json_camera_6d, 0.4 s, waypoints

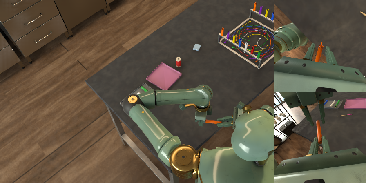R 388 145 1423, -76 20 62, 22 -82 53, 14. L 303 134 1439, 15 57 81, 22 -82 53, 36. Camera 1399, -16 -57 -81
{"right": {"position": [0.388, 0.145, 1.423], "rotation": [-0.617, -0.537, -0.576, 0.218, -0.820, 0.530], "gripper": 0.014}, "left": {"position": [0.303, 0.134, 1.439], "rotation": [-0.962, -0.099, 0.253, 0.224, -0.817, 0.531], "gripper": 0.036}}

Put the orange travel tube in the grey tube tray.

{"right": {"position": [0.388, 0.145, 1.422], "rotation": [-0.616, -0.535, -0.577, 0.218, -0.821, 0.528], "gripper": 0.000}, "left": {"position": [0.312, 0.136, 1.438], "rotation": [-0.962, -0.097, 0.255, 0.223, -0.818, 0.530], "gripper": 0.000}}
